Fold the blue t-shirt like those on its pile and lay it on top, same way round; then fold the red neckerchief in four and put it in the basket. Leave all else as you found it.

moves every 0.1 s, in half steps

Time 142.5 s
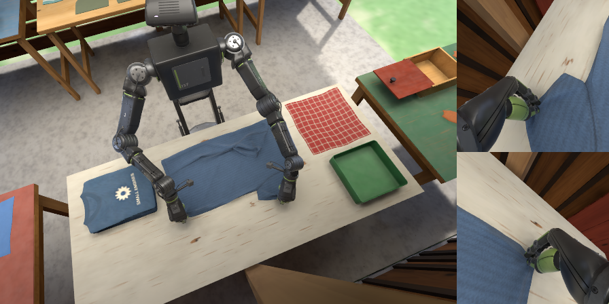C564 R437779300500600500535500406000t514540625i525548625m506551626r490540563l479539557e370728374 L552778320500600499523501597000t514461625i523450626m507449625r490460564l479461558e538717413

Ri493485492r500500497l500500498 Lm498519488r500500497l501500497
R497508503l501500498 Lr500500497
Rr500500497l501501498 L500508506r500500497l501500498
Rr500500497l500501498 Lt507459477r500500497l500500498
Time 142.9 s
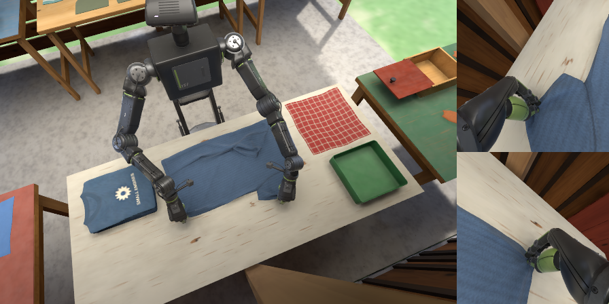C564 R437779300500600500535500406000t514541624i524549625m506551626r490540560l479540554e370728374 L552778320500600499523501597000t514460625i524451625m506450625r490460561l479461555e538717414

Rl500500498 Ll500500498
Rr500501497l500500498 Lr500499497l500500498
Rl500501498 L501510504l500499498
Lr500499498
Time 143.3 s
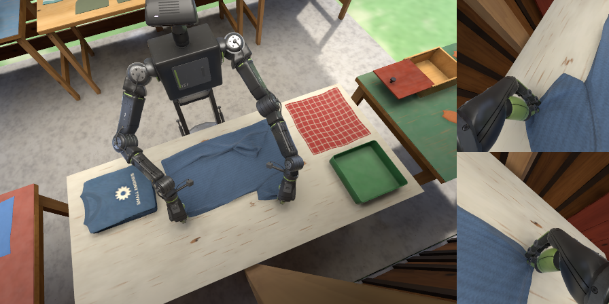C564 R437779300500600500535499406000t514541624i524549625m506551626r490541557l479541552e370728374 L552778320500600499523501597000t514460625i524451625m506450625r490459558l479460553e538717413

Rr499501499 Lr500499498l500499499
Rl500501499 L501508504l500499499
Rr500502499 Lr500499499
Lr499499499l500499499
hold
Lr500499499
hold
Lr500499500
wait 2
R497504503 L500498506500498500500
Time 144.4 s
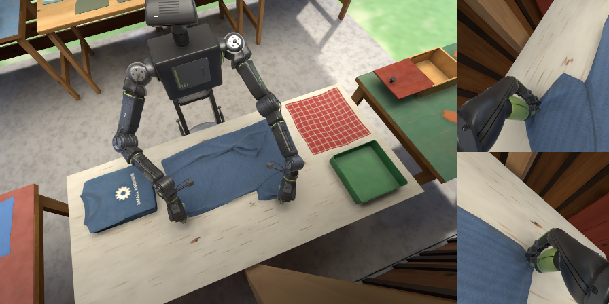C564 R437779300500600500535499406000t514541624i524549625m506551626r490543556l478542551e370728374 L552778320500600499523501597000t514460625i524451625m506450625r490457556l478458551e538717413

R497500503500500500500 L499488508500496500500
R497494503 L498474513497494500500
R495486504497500500500 L494462515494494500500
R495482507 L493458519494492500500
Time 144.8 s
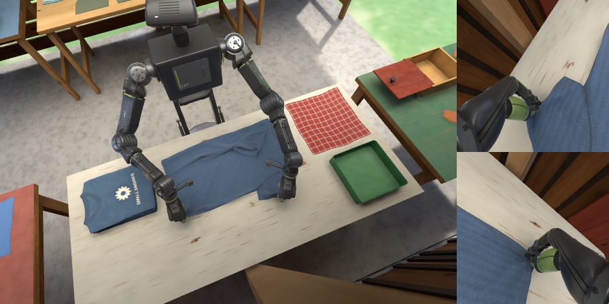C564 R436778300500600499535499407000t514541624i524549625m506551626r490543556l478542551e369728374 L552773322500600498519502598000t514460625i524451625m506450625r490457556l478458551e543721420

R495484507499500498500 L491456523496490501500
R495484507496500498500 L489458527497488503500
R496484508496500498500 L486460530497488503500
R496486511496498498500 L483462535498486501500
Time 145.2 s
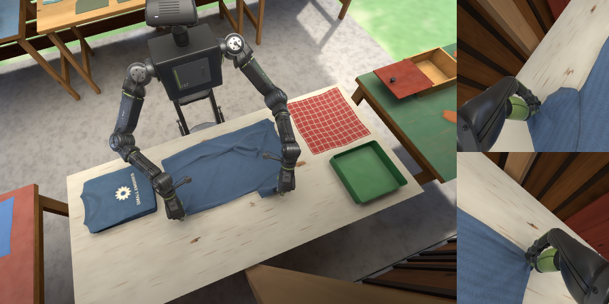C564 R435774301501600497535496407000t514541624i524549625m506551626r490543556l478542551e367727375 L549764328500600495510505599000t514460625i524451625m506450625r490457556l478458551e549724429

R495486512496500498500 L481464540500486500500
R492486515496500498500 L480466541500486500500
R491488518495500497500 L478470542498486501500
R491492518495500497500 L478476542498486501500
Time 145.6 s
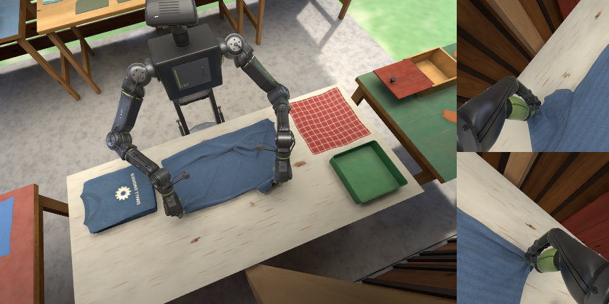C564 R434771304503600493536493407000t514541624i524549625m506551626r490543556l478542551e362727377 L545756337500600494499506600000t514460625i524451625m506450625r490457556l478458551e554727437

R491492518494500500500 L479482544500486500500
R494492518494500500500 L479486544500486500500
R493494516496500498500 L479486544500484500500
R491496518495500497500 L479488546500484500500
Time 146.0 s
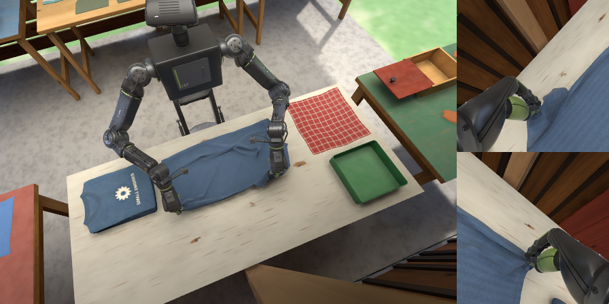C564 R432769308504599489535489407000t514541624i524549625m506551626r490543556l478542551e358727380 L541753346501600493488507599000t514460625i524451625m506450625r490457556l478458551e556729444

R493498519495500497500 L478490548500484500500e509504526
R491498518494500500500 L478492545500484500500
R493498516496500498500 L482496541500486500500
R493498514496500498500 L484500534501490502500
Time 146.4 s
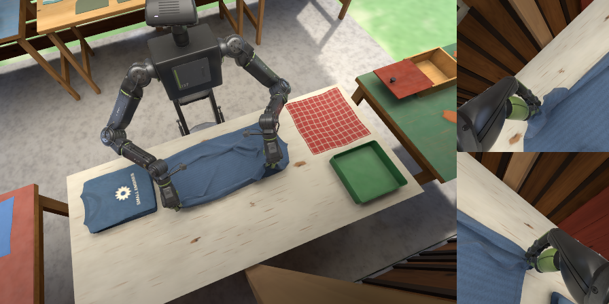C564 R431769311506599485535484408000t514541624i524549625m506551626r490543556l478542551e355727383 L537751356502600493476507597000t514460625i524451625m506450625r490457556l478458551e557730450

R495500510 L489500525501494502500
R497502505 L495500512502496499500
L498500504
hold
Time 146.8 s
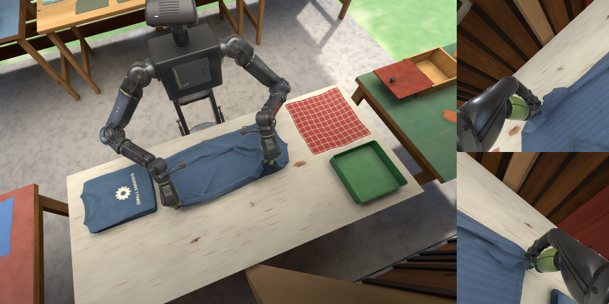C564 R430769312506599485535483408000t514541624i524549625m506551626r490543556l478542551e353727384 L535751359502600494473507596000t513460625i524451625m506450625r490457556l478458551e557731451

hold
hold
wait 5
R498498504497500500500 L496502511500498500500
R497498505 L493504519500494500500
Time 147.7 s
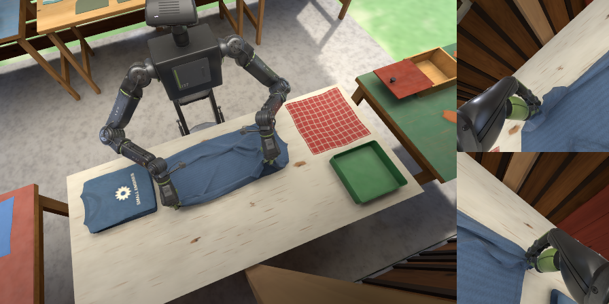C564 R430769312506598484535482408000t514541624i524549625m506551626r490543556l478542551e353727384 L535751360503600494472506596000t513460625i524451625m506450625r490457556l478458551e557731451

R495498510496498498500 L487506532498490501500
R492498512495498497500 L484508540498488501500
R492498515493500498500 L483510545500486500500
R492498515493500498500 L483514545500484500500
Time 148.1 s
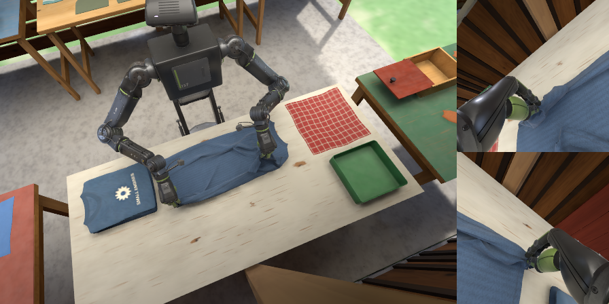C564 R429768315508598480535478409000t514541624i524549625m506551626r490543556l478542551e350727386 L532753368503600494462507592000t513460625i524451625m506450625r490457556l478458551e557734456

R490500516494500500500 L483516545500484500500
R490502516494500500500 L482518544500484500500
R490502516496500498500 L482520544500484500500
R491506518497500497500 L482522544500486500500
